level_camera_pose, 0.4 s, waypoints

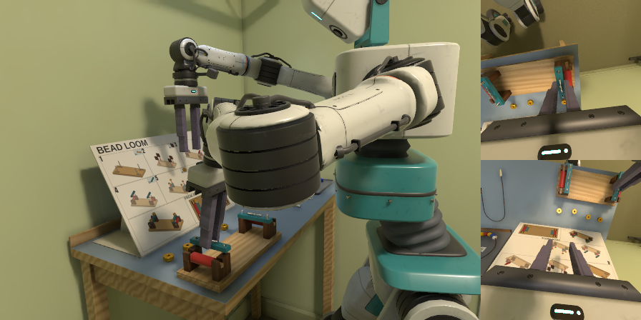R -146 118 871, 0 100 0, -53 0 -85, 43. L -74 276 603, -18 98 11, -53 0 -85, 17. Base. Camera 358, -1 18 98, 100 4 0
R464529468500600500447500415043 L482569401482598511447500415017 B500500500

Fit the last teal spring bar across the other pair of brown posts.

R463530468500600501447501415043 L481571400482598511446500416032
